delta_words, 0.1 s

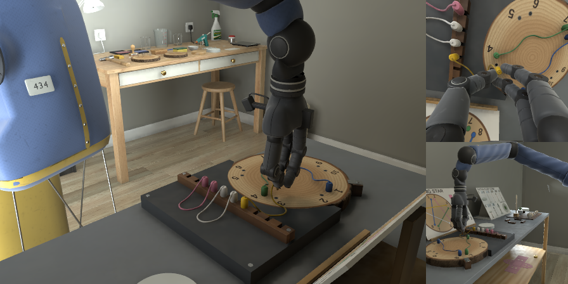R 132 342 654, 2 99 12, 58 -11 81, 0, tips 0 -10 175, 15 16 178, -15 -1 175. Camera 397, 0 38 93, 100 1 0

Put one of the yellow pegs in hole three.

R right 0 tipright 1t500522488i500480491m500488493
